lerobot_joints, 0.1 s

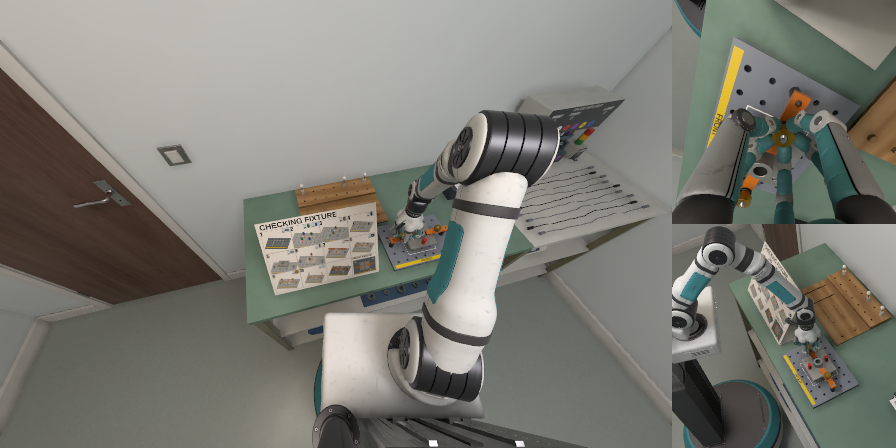R joints 11 33 115 -1 31 2, 522 -89 87, -1 0 -100, 98 -21 0, 22, tips 0 -19 145, 18 -6 145, 12 15 145, -10 16 146, -19 -6 145. Torso joints 774. Base. Camera 16 187 861, 59 0 -81, 0 -100 0
{"j1.pos": 11.0, "j2.pos": 33.3, "j3.pos": 115.4, "j4.pos": -0.5, "j5.pos": 31.5, "j6.pos": 1.7, "grip.pos": 14, "thumb_x.pos": 0.0, "thumb_y.pos": -19.5, "thumb_z.pos": 145.1, "index_x.pos": 17.7, "index_y.pos": -6.2, "index_z.pos": 145.0, "middle_x.pos": 11.6, "middle_y.pos": 14.6, "middle_z.pos": 145.4, "ring_x.pos": -10.3, "ring_y.pos": 15.9, "ring_z.pos": 145.8, "little_x.pos": -18.6, "little_y.pos": -6.4, "little_z.pos": 145.3, "t1.pos": 773.9, "forward.pos": 0.0, "left.pos": 0.0, "turn_left.pos": 0.0}

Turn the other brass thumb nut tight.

{"j1.pos": 11.0, "j2.pos": 33.0, "j3.pos": 115.6, "j4.pos": -0.3, "j5.pos": 31.2, "j6.pos": 27.5, "grip.pos": 4, "thumb_x.pos": 0.0, "thumb_y.pos": -9.4, "thumb_z.pos": 139.1, "index_x.pos": 2.9, "index_y.pos": -1.0, "index_z.pos": 136.0, "middle_x.pos": -0.2, "middle_y.pos": 1.8, "middle_z.pos": 135.6, "ring_x.pos": -2.3, "ring_y.pos": -1.0, "ring_z.pos": 135.7, "little_x.pos": -2.1, "little_y.pos": -1.9, "little_z.pos": 135.5, "t1.pos": 774.1, "forward.pos": -0.1, "left.pos": 0.0, "turn_left.pos": 0.0}
